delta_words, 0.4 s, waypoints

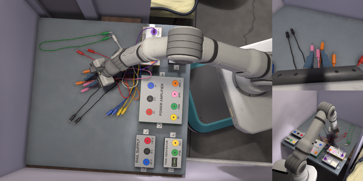R -210 1389 172, -67 68 -30, -41 0 91, 21. Base. Camera 1427, -1 100 10, 100 1 0

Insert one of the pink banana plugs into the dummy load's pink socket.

R left 1 down 21 tipnear 1 tipleft 3 B501500500
